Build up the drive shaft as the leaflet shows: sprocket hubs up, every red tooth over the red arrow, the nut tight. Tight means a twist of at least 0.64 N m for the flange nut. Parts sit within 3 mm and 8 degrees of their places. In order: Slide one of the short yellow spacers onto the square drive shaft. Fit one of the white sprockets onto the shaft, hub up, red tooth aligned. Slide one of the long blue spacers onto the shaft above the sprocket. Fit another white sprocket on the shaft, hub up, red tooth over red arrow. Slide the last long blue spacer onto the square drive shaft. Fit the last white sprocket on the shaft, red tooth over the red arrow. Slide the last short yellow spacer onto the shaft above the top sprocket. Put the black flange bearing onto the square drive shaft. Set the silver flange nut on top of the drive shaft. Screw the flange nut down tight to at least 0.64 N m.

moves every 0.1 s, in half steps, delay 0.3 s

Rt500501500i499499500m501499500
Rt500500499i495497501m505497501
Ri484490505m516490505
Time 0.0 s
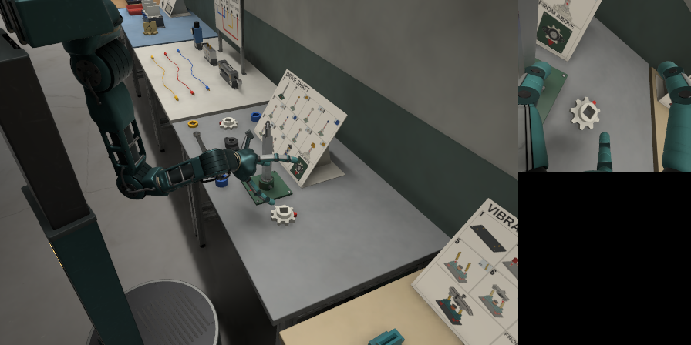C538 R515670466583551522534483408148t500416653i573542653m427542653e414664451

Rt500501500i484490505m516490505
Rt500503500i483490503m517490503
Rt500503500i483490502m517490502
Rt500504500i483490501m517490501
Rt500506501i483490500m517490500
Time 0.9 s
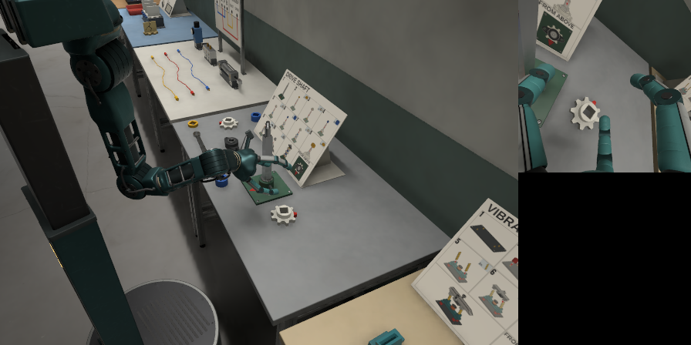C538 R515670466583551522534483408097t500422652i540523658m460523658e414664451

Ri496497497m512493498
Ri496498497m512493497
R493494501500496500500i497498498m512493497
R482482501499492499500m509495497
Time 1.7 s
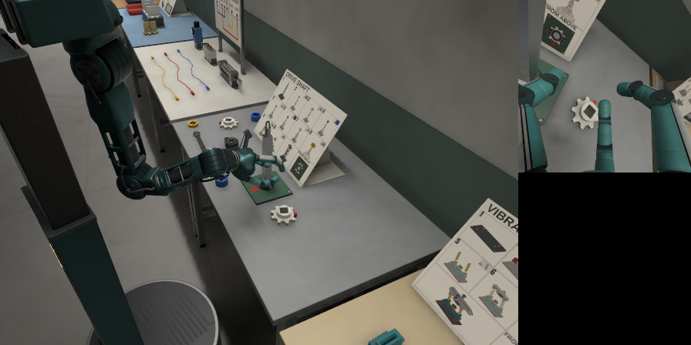C538 R514669467583551523536483408055t500433653i524514653m489506654e414664451

R486414552500466486500
R513414560502464487500
R532420566502466487500
R545426571503470489500
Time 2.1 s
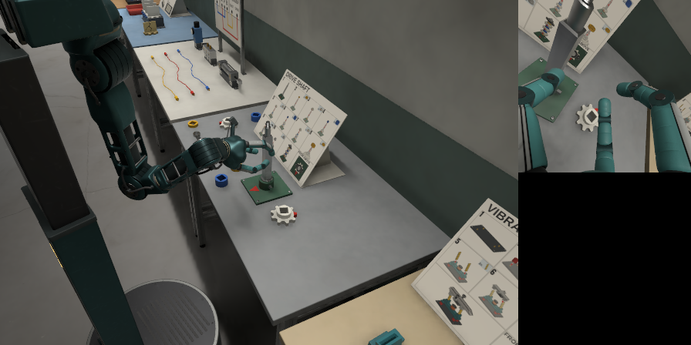C538 R505656472580545539551481416052t500433653i524514653m492504653e416664450

R545432576502472490500
R540438583502472493500
R530448593502474493500
R520458600502474496500
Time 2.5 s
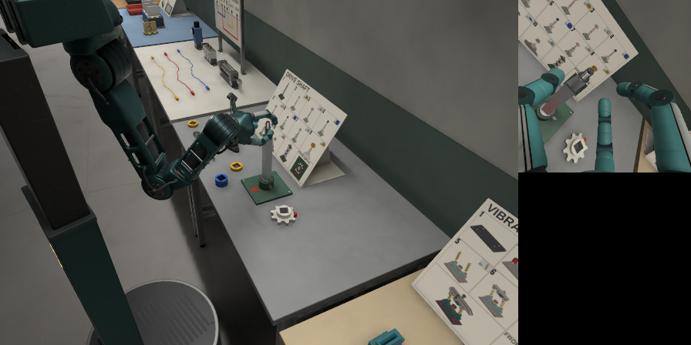C538 R509640484573539556566477429052t500433653i524514653m492504653e436660448

R506470605499474499500
R491484607497474500500
R474498607497474503500
R462508602496474504500
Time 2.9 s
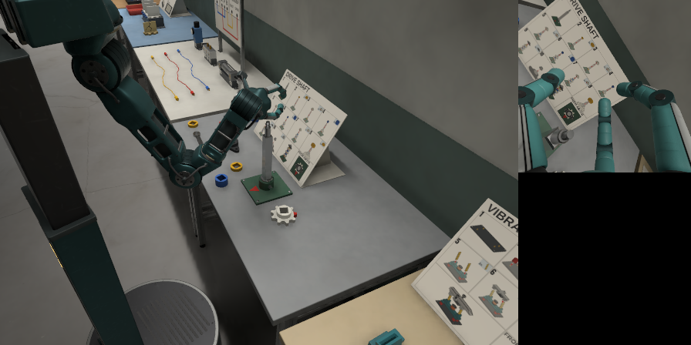C538 R517627505561535571579474444052t500433653i524514653m492504653e453653453

R452516598494476505500
R445524593493476507500
R440528587493476507500
R437530585493476507500
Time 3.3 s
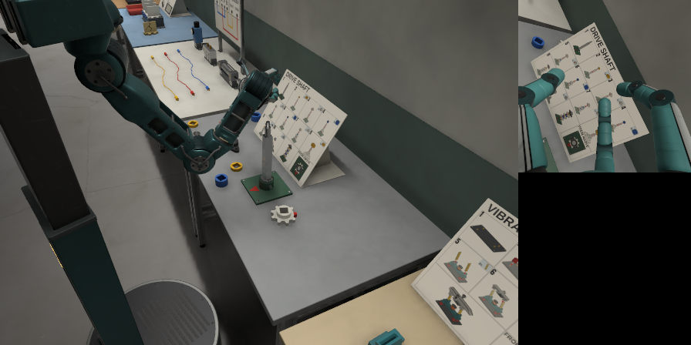C538 R512626528546538580588474461052t500433653i524514653m492504653e458649464

R434530582493478507500
R430530580493478507500
R427528577493478507500
R426528579491476505500
